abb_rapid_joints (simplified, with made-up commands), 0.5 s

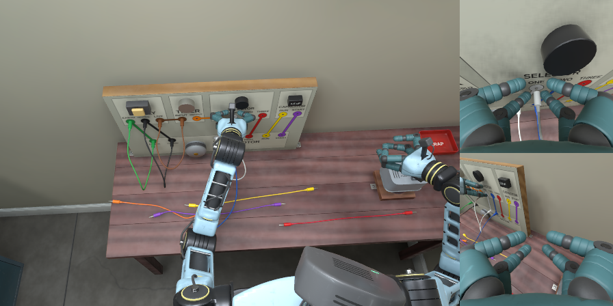R joints 5 44 31 134 76 -79 85, 472 -293 1139, 79 45 -42, 50 -87 0, 25, tips 19 -21 109, 19 21 110, -19 17 131, -19 -17 131. L joints 37 4 -19 107 2 -85 106, 636 121 1072, 84 -10 -53, -11 -99 0, 25, tips 19 20 109, 19 -21 109, -19 -17 130, -19 15 134. Torso joints 687. Base. Camera 28 167 1996, 46 -3 -89, -6 -100 0
T_ROB_R: MoveAbsJ [5.4,44.1,30.7,134.0,76.0,-79.0,85.3], v10, fine, tool0;
T_ROB_R: g_MoveTo 24.9;
T_ROB_R: Set_thumb [18.6,-20.6,109.2];
T_ROB_R: Set_index [18.6,20.5,109.5];
T_ROB_R: Set_middle [-18.6,17.1,131.0];
T_ROB_R: Set_ring [-18.6,-16.6,131.0];
T_ROB_L: MoveAbsJ [37.2,3.9,-19.1,107.2,2.0,-84.5,105.8], v10, fine, tool0;
T_ROB_L: g_MoveTo 25.3;
T_ROB_L: Set_thumb [18.6,20.4,109.4];
T_ROB_L: Set_index [18.6,-21.1,109.4];
T_ROB_L: Set_middle [-18.6,-16.6,130.5];
T_ROB_L: Set_ring [-18.6,14.7,134.3];
Set_torso [687.2];
Set_base [0.0,0.0,0.0];

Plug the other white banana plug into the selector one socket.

T_ROB_R: MoveAbsJ [5.4,44.2,30.6,134.0,75.9,-78.9,85.4], v10, fine, tool0;
T_ROB_R: g_MoveTo 25.1;
T_ROB_R: Set_thumb [18.6,-21.0,108.9];
T_ROB_R: Set_index [18.6,20.5,109.7];
T_ROB_R: Set_middle [-18.6,17.8,130.6];
T_ROB_L: MoveAbsJ [31.5,3.5,-22.8,113.8,-8.2,-83.8,112.3], v60, fine, tool0;
T_ROB_L: g_MoveTo 25.2;
T_ROB_L: Set_thumb [18.6,19.9,108.8];
T_ROB_L: Set_index [18.6,-21.3,109.5];
T_ROB_L: Set_middle [-18.6,-16.4,130.5];
T_ROB_L: Set_ring [-18.6,13.6,133.3];
